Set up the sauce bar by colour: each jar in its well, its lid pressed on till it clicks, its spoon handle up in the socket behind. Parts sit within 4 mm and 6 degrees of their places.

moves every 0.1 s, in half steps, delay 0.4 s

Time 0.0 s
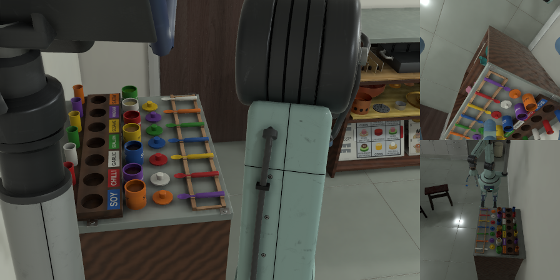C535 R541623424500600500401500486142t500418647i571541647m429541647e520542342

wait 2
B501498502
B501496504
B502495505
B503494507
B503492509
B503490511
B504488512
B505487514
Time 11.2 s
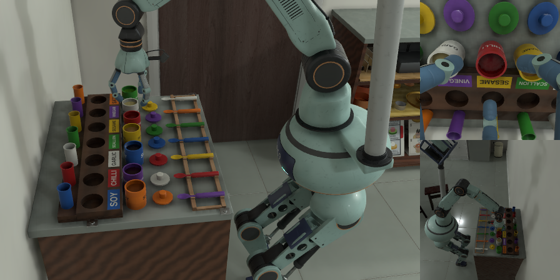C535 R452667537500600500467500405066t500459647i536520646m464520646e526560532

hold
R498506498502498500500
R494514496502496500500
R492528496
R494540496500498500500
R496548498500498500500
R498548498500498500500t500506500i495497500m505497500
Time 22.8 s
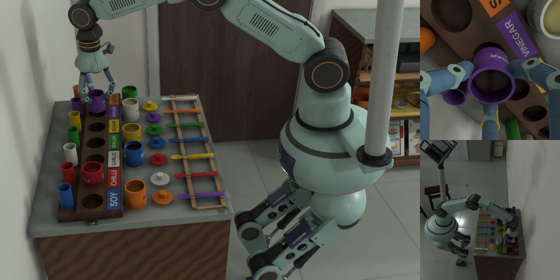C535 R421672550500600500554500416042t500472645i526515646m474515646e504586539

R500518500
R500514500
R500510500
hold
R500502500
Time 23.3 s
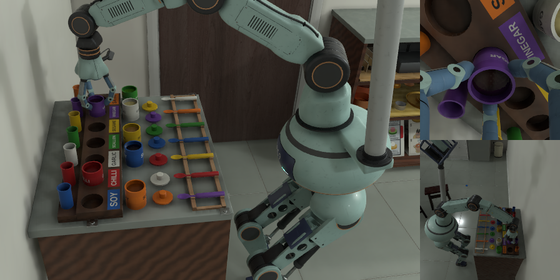C535 R421679550500600501554501416042t500472645i526515646m475515646e502588539

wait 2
R500500500t500520491i471484485m529486485
Rt500507498i489494497m511495497
Rt500499500i501500500m499500500
Rt500497500i502501500m497501500
R500500500t500495500i504502500m496502500
Rt500492500i506504500m494504500
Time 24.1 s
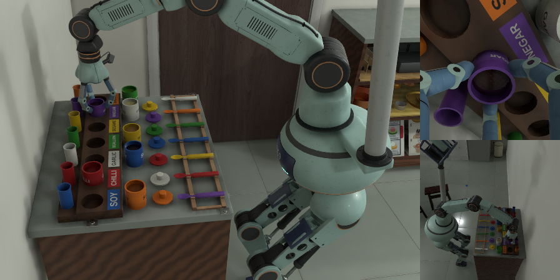C535 R421680550500600501554501416045t500471646i527516647m474515646e502589539

hold
Rt500495501i503502500
R500496500m499501500
R502482502
R508466502
R522452504500498498500
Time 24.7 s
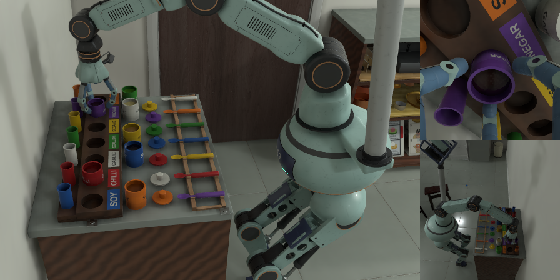C535 R421680550500600501554501416060t500463646i533519647m467519646e502589539

R540450508
R566466513498496500500
R584488517498494502500
R588512517500494502500
R576528513500494500500
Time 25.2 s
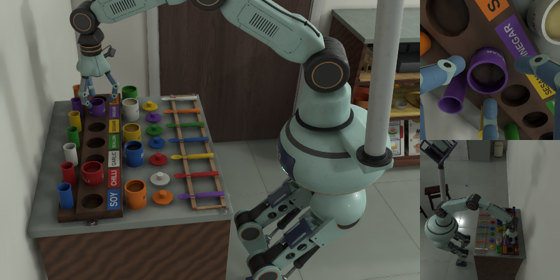C535 R424672551500600501555500416061t500461647i533519647m467519646e507581539

R548526508
R518516504
R504508502
hold
hold
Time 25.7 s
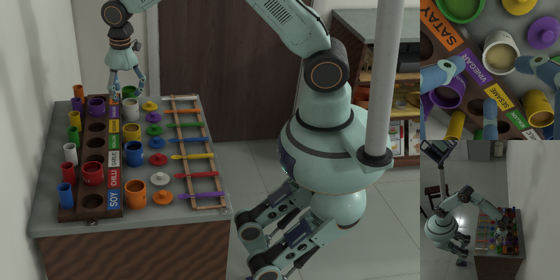C535 R445673555499600500559501419061t500461647i533519647m467520646e519566539

R500514500
R500528500
R500532500
R498526500t500506500i495497500m504497500
R500520500t500512500i490494500m510494500
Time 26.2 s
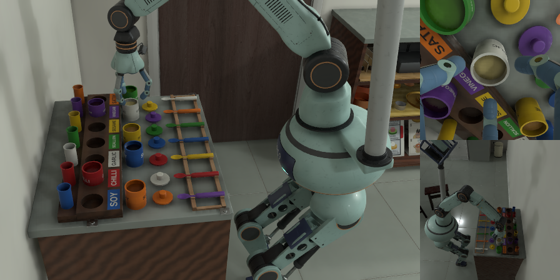C535 R446676555499600500559500419061t500461647i533519647m467520646e519567539

R500512500t500512500i490494500
R500506500t500504499i495497499m505497499
R500504500t500512495i484490493m515491494
Rt500523489i470482483m529483484
Rt500530485i464479476m535480477
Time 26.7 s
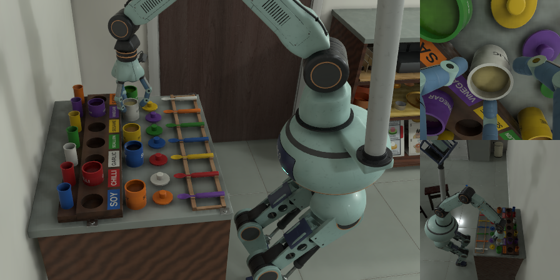C535 R446682555499600500559500419048t500469647i528516647m472516646e516570540

hold
Rt500528486i465479477m534481478
R500498500
R500486498
R500468494
R496444482
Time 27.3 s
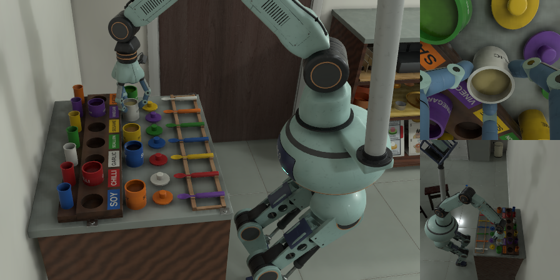C535 R446682555499600500559500419042t500472646i526515646m475514645e516570540

R492428468
R485432446500498500500
R483446426
R479464414500498498500
R477478408
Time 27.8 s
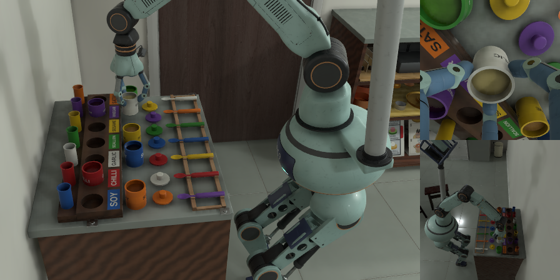C535 R445671551499600500559501419042t500472645i526515646m475514645e520565537

R477492404498498500500
R477500404
R477508406500498500500
R477512406500498500500
R477518406498498500500
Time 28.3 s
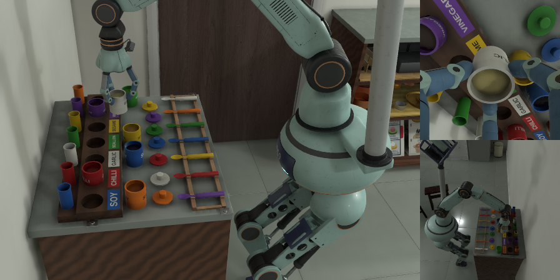C535 R439663528500600500561500420042t500472645i526515646m475514645e520566528

R479524406498498500500
R479528412498498502500
R481530422500498502500i465478477m534482479
R487522450
R496514476
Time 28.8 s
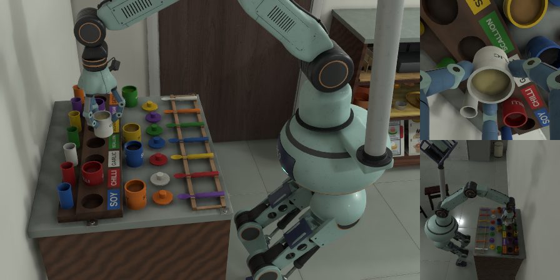C535 R433667500500600500562500422042t500472645i526515646m475514645e513574518

R500506494
hold
hold
R498508502498500500500
R498518502
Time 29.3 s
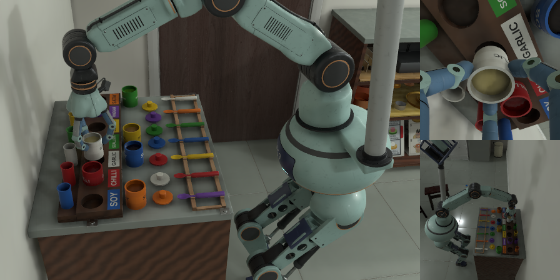C535 R431672490500600500563500422042t500472645i526515646m475515645e510580512

R500524500
R500524500
R500522500
R500520500
R500514500
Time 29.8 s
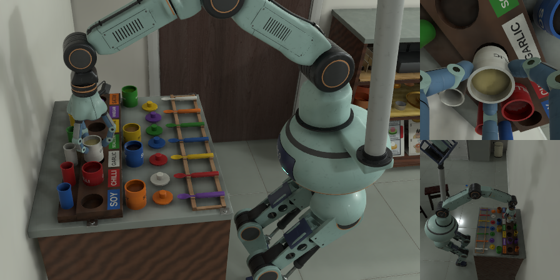C535 R430675490500600499563500422042t500472645i526515646m475515645e509581512

R500510500
hold
hold
hold
Rt500514495i481488491m519490492
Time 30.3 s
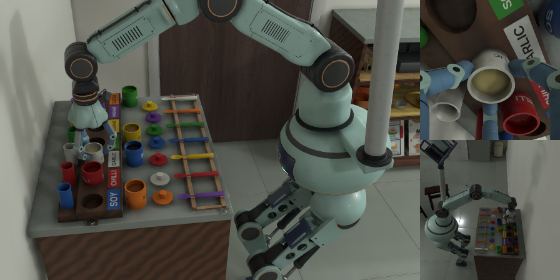C535 R430680490500600499563500422042t500472645i526515646m475515645e508583512

R500498500t500499500i499500500m501500500
Rt500498500i502501500m498501500
Rt500496500i503502500m497502500
Rt500494500i505503500m494503500
Rt500492500i506503500m494503500
Rt500495501i504502501
R500498500i502501500
R502488502
R508474502m499500501
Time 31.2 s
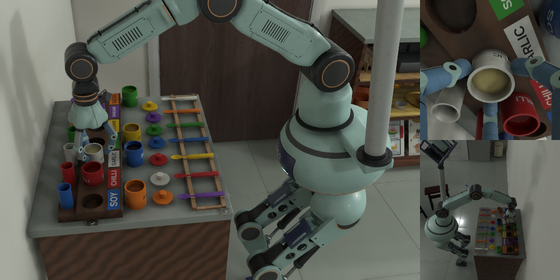C535 R430680490500600499563500422056t500464646i532518646m469518646e508583512

R522462506
R540458512500498500500
R566468519
R586484525
R588502525
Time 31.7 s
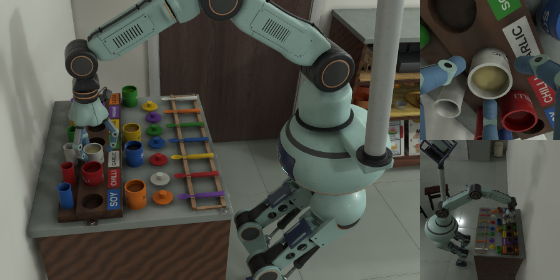C535 R432675491500600499563500422061t500462647i534519646m466519647e510579513

R576516521
R548520514
R518514506
R504506500
hold
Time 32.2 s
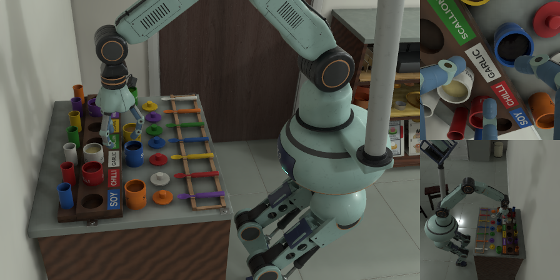C535 R451672496499600499563500423061t500462647i534519646m466519647e524563517

R500500500500498500500
hold
hold
R500514500
R500528500502500500500
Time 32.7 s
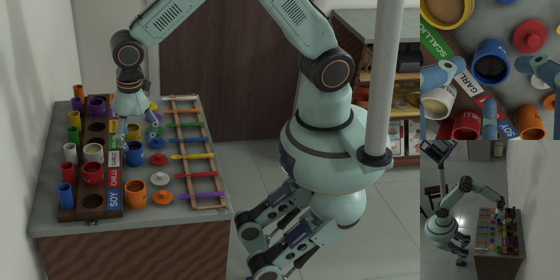C535 R456674497499600499564500423061t500462647i534519646m466519647e525562517

R500532498
R500530498t500506500i495498500m506497500
R500522500500502500500t500512500i490494500m511494500
R500512500
R500506500t500506500i496498500m505497500
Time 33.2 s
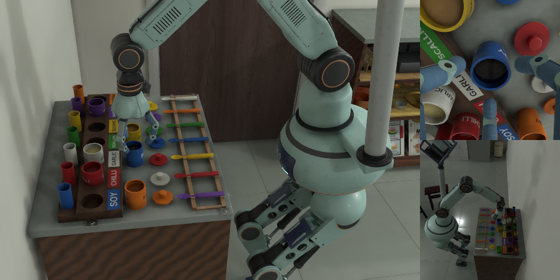C535 R456679497499600500564500423061t500462647i534519646m466519647e523564516

Rt500506498i494496498m507496497
Rt500518492i479488490m522487489
Rt500528486i467481480m534481479
Rt500530484i464479477m536479476
Ri464479477m536479476
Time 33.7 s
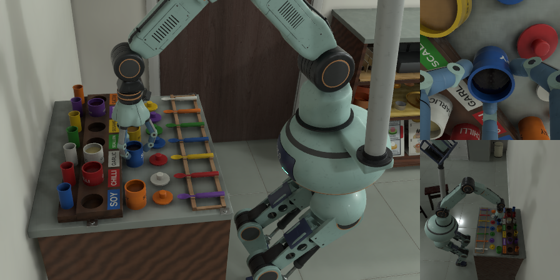C535 R456682497499600500563500422045t500471647i527516647m474515647e522565516

Rt500529485
R500486500m536478475
R500466496
R494442486
R490424474
R482424456
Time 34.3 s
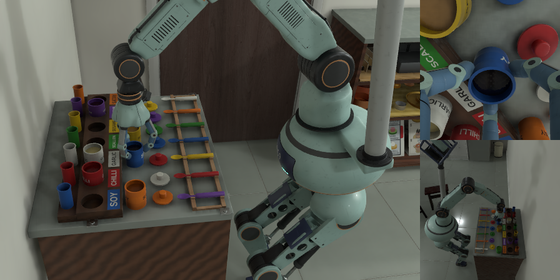C535 R456681497500600500563500422042t500473646i526516646m475515646e522565516

R473432438
R467452422
R465472414
R463490408
R463504410
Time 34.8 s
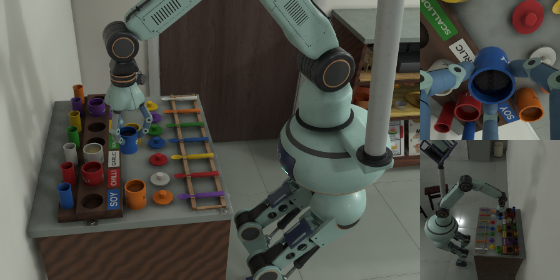C535 R451662486499600500563501423042t500473646i526516646m475515646e526562514

R463518412
R465530414
R471542426
R477546444
R486538466
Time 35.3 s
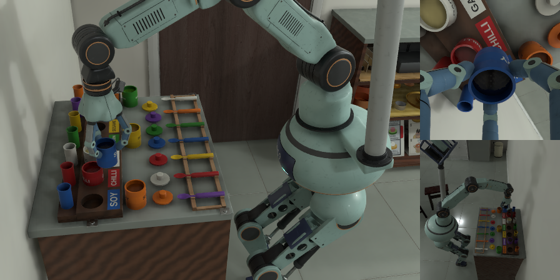C535 R442661463500600500563500423042t500473646i526516646m475515646e517576501

R494524488
R500510498
hold
R500500500
hold
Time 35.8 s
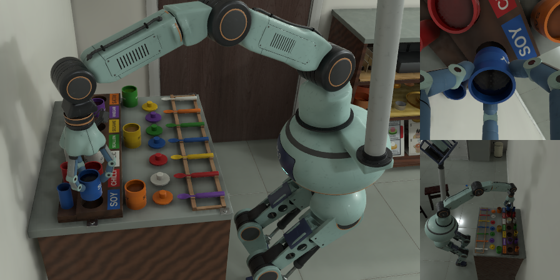C535 R437672451500600500563500422042t500473646i526516646m475515646e511590493

R500502500
R500510502
R500518502
R500522502498502500500
R500524500
R500522500500500500500
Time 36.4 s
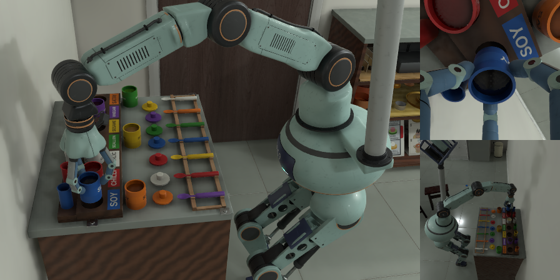C535 R437672451499600500563500423042t500473646i526516646m475515646e510590493

R500520500
R500514500
R500510500
hold
hold
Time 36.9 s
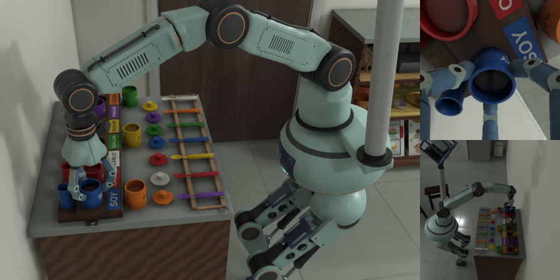C535 R437679451500600499563500422042t500473646i526516646m475515646e509592493

Rt500522490i471483484m529483483
R500500500t500508497i489494496m511494496
Rt500499500i501500500m499500500
Rt500497500i503501500m498501500
R500500500t500495500i504502500m496502500
Rt500491500i507504500m493504500
Rt500491500
Rt500495500i502501500m496502500
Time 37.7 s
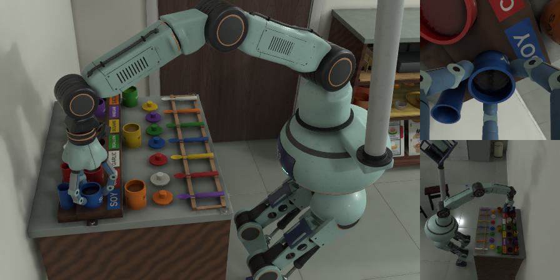C535 R437680451500600499563500422047t500470646i528517646m473516647e509593493

R500494500
R502480502
R514466504i500500501
R534454508
R556454511
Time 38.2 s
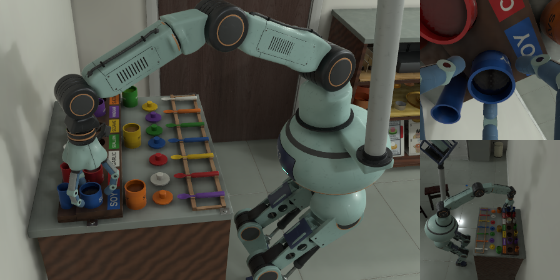C535 R437679451500600499563500422061t500461646i533519646m467520647e509593493

R582468517
R590490519
R580512517
R558526513
R530524508
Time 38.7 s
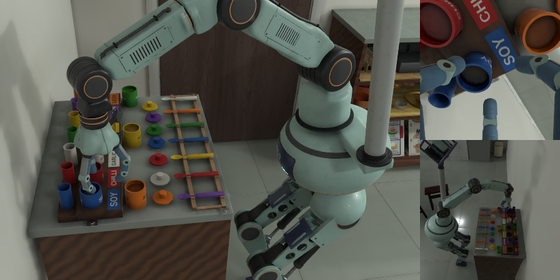C535 R449670453499600499563500422062t500461646i534520647m467520647e519576497

R510516502
hold
hold
hold
R500514500
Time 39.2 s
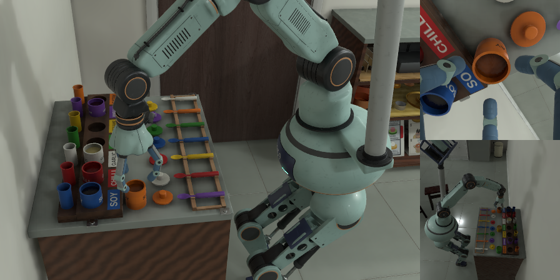C535 R462674456499600499563500422062t500461646i534520647m467520647e525568499

R500528500500498500500
R500532500
R500528500t500505501i494497500m505497500
R500520502t500511501i489494500m510494500
R500512500t500511500m510494500
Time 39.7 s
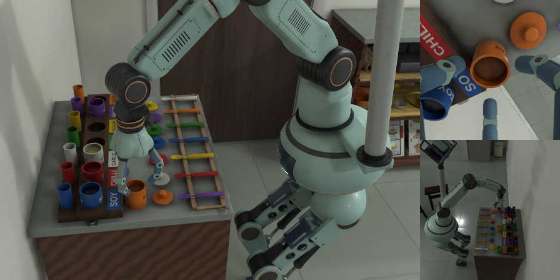C535 R462678456500600499563500423062t500461646i534520647m467520647e524570498

R500506500t500504499i494496498m505497499
R500504500t500512495i483490492m516491493
Rt500524489i470482482m529483483
Rt500530485i464479476m536479476
Rm535480477
